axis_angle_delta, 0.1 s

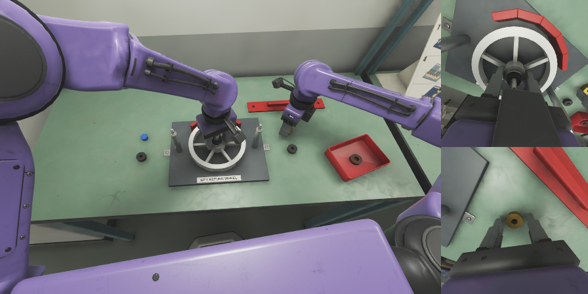R 467 -296 25, 0 0 -100, 68 -73 0, 52. L 431 -51 61, 0 0 -100, 29 -96 0, 47. Base. Head -9 61. Camera 115 -11 596, 48 -8 -87, -16 -99 0

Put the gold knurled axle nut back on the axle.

right position: 0.0 0.0 -0.8; rotation: 0.20 -0.93 0.32 0.2
left position: 0.0 0.0 0.1; rotation: -0.91 -0.18 -0.37 0.1; gripper: 3.7
base: 0.0 0.0 0.0
